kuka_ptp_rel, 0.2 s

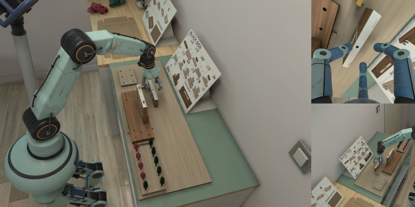R joints -24 23 90 -12 48 30, 517 208 108, 20 0 -98, 98 0 20, 51, tips 0 -34 147, 29 17 147, -29 17 147. Torso joints 227. Base. Camera 257 -720 1033, 18 64 -74, 97 -25 2

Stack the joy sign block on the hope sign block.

PTP_REL {A1 0.03, A2 0.14, A3 0.01, A4 -0.03, A5 -0.15, A6 0.01}
GRIP(51.3)
